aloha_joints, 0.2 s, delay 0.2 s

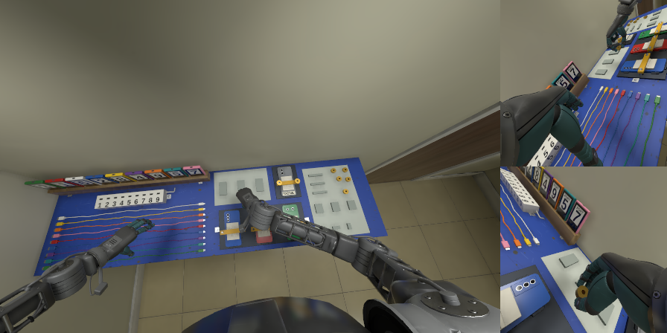R joints 5 25 -60 111 -8 -63 45, 348 -1 80, 0 1 -100, 92 39 0, 20, tips 16 30 124, 24 63 125, 6 65 125, -10 43 56. L joints 40 106 -100 124 -7 2 66, 252 414 155, 0 0 -100, -82 57 0, 96, tips 15 12 123, 21 -106 124, 4 -106 125, -13 -107 122. Torso joints 584. Base. Head -9 69. Camera 215 -8 864, 36 -5 -93, -15 -99 0
[0.701, 1.856, -1.740, 2.173, -0.129, 0.032, 1.149, 1.00, 0.015, 0.012, 0.123, 0.021, -0.106, 0.124, 0.004, -0.106, 0.125, -0.013, -0.107, 0.122, 0.092, 0.439, -1.040, 1.934, -0.135, -1.101, 0.784, 0.20, 0.016, 0.030, 0.124, 0.024, 0.063, 0.125, 0.006, 0.065, 0.125, -0.010, 0.043, 0.056, 0.584, 0.000, 0.000, 0.000, -0.151, 1.199]

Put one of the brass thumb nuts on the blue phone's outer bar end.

[0.697, 1.857, -1.734, 2.174, -0.129, 0.032, 1.151, 1.00, 0.015, 0.012, 0.123, 0.021, -0.106, 0.124, 0.004, -0.106, 0.125, -0.013, -0.107, 0.122, 0.141, 0.388, -1.201, 1.927, -0.083, -1.062, 0.623, 0.05, 0.017, 0.043, 0.120, 0.023, 0.057, 0.123, 0.006, 0.058, 0.122, -0.010, 0.042, 0.056, 0.583, 0.000, 0.000, 0.000, -0.153, 1.199]
